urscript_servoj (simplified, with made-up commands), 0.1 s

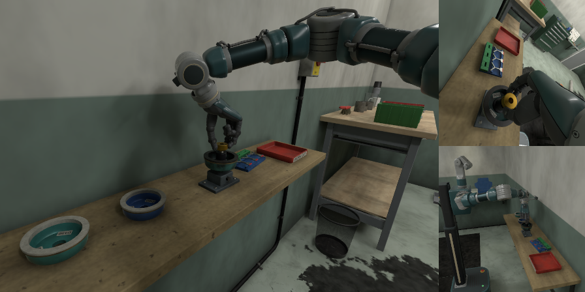R joints 109 30 -118 89 90 -107 154, 566 -200 974, 0 -2 -100, -20 -98 2, 28, tips 15 26 124, 24 69 125, 6 69 125, -10 40 65, -21 39 59. Torso joints 674. Base. Camera 166 260 1165, 63 -71 -31, -74 -67 5
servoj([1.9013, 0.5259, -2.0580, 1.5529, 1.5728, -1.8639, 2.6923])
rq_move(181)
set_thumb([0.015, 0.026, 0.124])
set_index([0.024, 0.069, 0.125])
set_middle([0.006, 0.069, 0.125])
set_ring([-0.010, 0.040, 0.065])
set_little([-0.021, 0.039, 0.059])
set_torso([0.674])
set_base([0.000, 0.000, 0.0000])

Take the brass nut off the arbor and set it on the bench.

servoj([1.9449, 0.5823, -2.0868, 1.6972, 1.4356, -1.7635, 2.4788])
rq_move(226)
set_thumb([0.019, 0.065, 0.107])
set_index([0.022, 0.050, 0.119])
set_middle([0.005, 0.051, 0.118])
set_ring([-0.010, 0.040, 0.063])
set_little([-0.020, 0.039, 0.056])
set_base([0.000, 0.000, 0.0001])
